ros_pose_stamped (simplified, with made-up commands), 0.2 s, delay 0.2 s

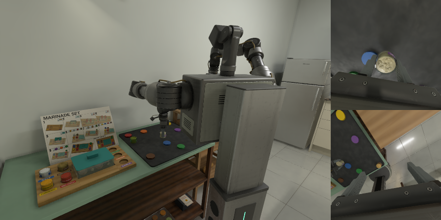R 561 -279 1179, 0 0 -100, 0 -100 0, 110. L 539 131 843, 1 0 -100, 97 -26 1, 49. Base. Camera -564 490 1402, 90 -31 -30, -31 -95 3
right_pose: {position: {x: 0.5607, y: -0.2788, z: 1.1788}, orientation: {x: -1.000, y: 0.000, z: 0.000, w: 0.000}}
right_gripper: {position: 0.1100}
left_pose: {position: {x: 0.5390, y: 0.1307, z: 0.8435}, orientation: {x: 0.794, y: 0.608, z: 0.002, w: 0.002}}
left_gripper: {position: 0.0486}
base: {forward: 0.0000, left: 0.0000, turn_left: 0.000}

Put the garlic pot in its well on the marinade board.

right_pose: {position: {x: 0.5606, y: -0.2797, z: 1.1784}, orientation: {x: -1.000, y: 0.000, z: 0.000, w: 0.000}}
left_pose: {position: {x: 0.4749, y: 0.2221, z: 0.8452}, orientation: {x: 0.794, y: 0.608, z: -0.001, w: -0.001}}
left_gripper: {position: 0.0365}
